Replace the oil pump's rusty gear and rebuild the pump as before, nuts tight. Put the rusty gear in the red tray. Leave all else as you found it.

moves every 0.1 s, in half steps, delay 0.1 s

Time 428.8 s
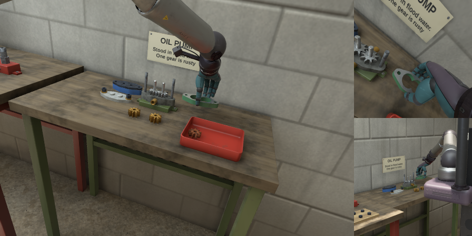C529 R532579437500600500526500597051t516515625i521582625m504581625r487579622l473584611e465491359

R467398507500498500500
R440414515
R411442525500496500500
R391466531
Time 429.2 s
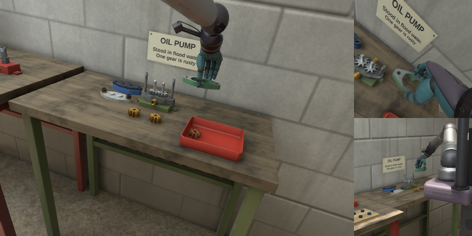C529 R528563438500600500526500597051t516515624i521582625m504581625r487579622l473584611e460480358

R380486535500496500500
R375494535
R375496535500496500500
R382498531
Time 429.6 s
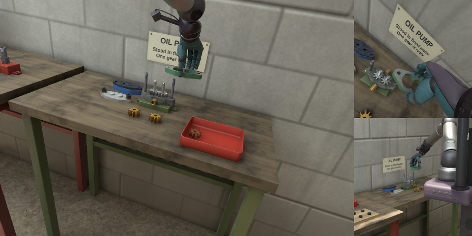C529 R511559444500600500524500597051t516515624i521582625m504581625r487579622l473584611e453469359

R408510524501496502500
R440520515
R467520507
Rt501549481m501483496
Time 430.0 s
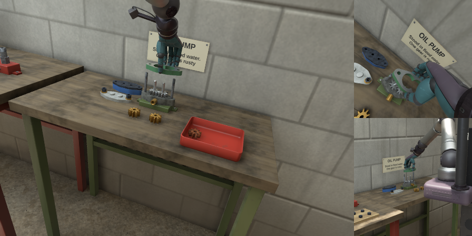C529 R495561449500600500522500598051t516515624i521582625m504581625r487579622l473584611e447464360

hold
hold
hold
R499500498500502500500
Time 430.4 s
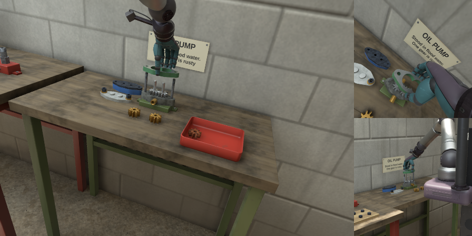C529 R493563450499600500522500598051t514515624i521582625m504581625r487580622l473584611e447464361

R499502498499506498500
R497504499499508498500
R497504499500508500500
hold
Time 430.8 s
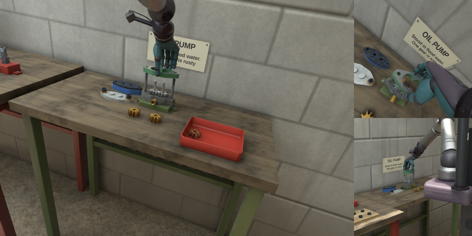C529 R493564450500600500524500597051t514515624i521582625m504581625r487580622l473585610e447464362

hold
Rt504549481
hold
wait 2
R496498497500502500500
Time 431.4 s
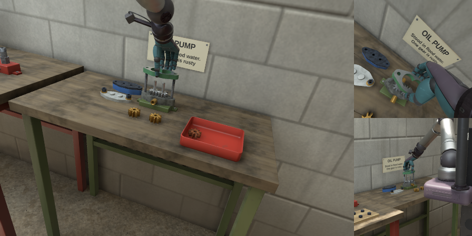C529 R493564450499600500526500597051t514515624i521582625m504581625r487580622l473585610e447464362

hold
hold
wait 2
R499500498
R499504498t505549480
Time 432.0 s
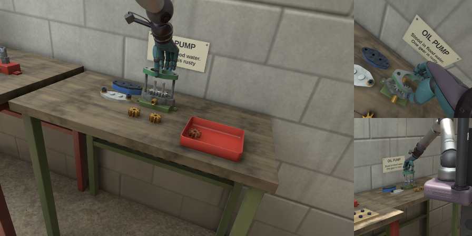C529 R493564450499600500527500596051t514515624i521582625m504581625r487580622l473585610e446464362

hold
hold
hold
hold
R499504498
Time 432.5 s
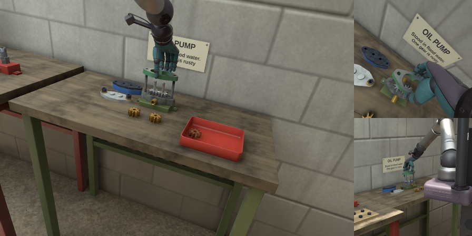C529 R493566450499600500527500596051t515515624i521582625m504581625r487580622l473586610e447464362

R499514498
R499528498
R497534499
R497528499
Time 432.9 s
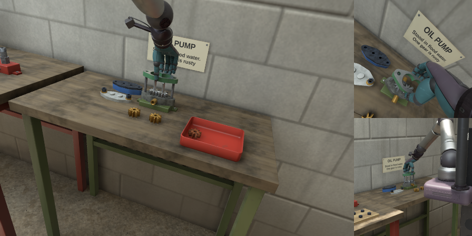C529 R494569450499600500527500596051t515515624i521582625m504581625r487580622l473586610e448466363

hold
R497504499499498498500
hold
hold
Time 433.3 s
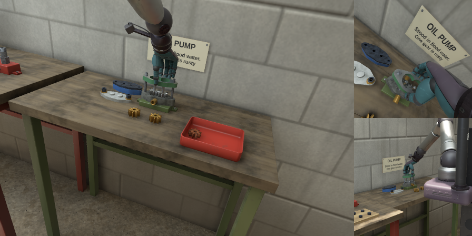C529 R493572450499600500527501596051t515515624i521582625m504581625r487580622l473586610e449468363

R498496497500500500500
R498502497
R498516497
R499530498
R499542498
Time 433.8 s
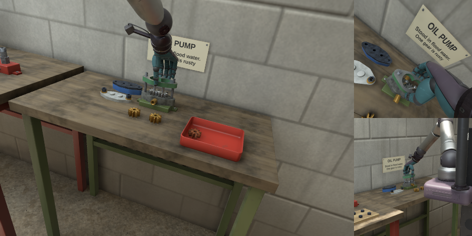C529 R493573450499600499526501596051t515515624i521582625m504581625r487580622l473586610e450468364

R499542498
R499538498
R496532497
R497526499
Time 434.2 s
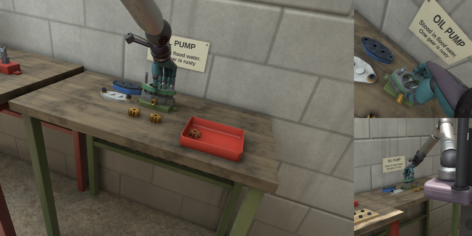C529 R493580450499600499526501596051t515515624i521582625m504581625r487580622l473586610e453472365

R497520499
hold
hold
hold
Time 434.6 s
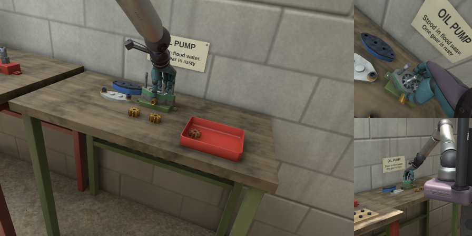C529 R493584450499600499526501596051t515515624i521582625m504581625r488580622l473586610e454475365

R498500497t503539488i499477496m500487497r500495500
Rt501514498i500492499m500495499r500498500l500501500
Rt500499500i500501500m500501500r500501500
Rt500497500i500503500m500503500r500503500l500503499
Rt500495499i500505500m500505500r500505500l500505499
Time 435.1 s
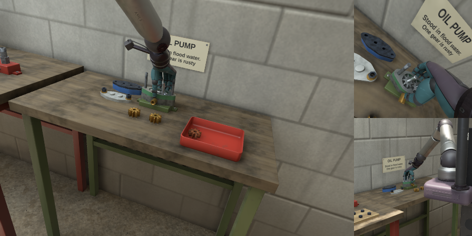C529 R493584450499600499526501596054t515514624i521583625m504582625r487580622l473587610e454475365

R497500499t500485499i500513500m500513500r500513500l500511496
Rt500489500m500510500r500509500l500508497
Rt500495500i500504500m500503500r500504500l500504498
R497494499t500502500i500495500m500496500l500498501
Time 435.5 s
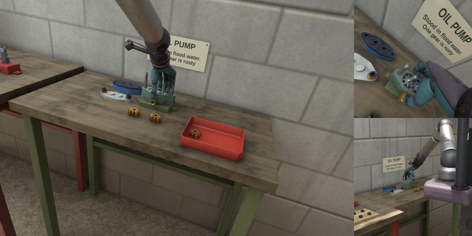C529 R493584449499600499526501596077t515502624i521595626m504593626r487591622l473595607e454475365

R499476498i500494500l500495502
R499452498
R499418498l500498501
R494394501
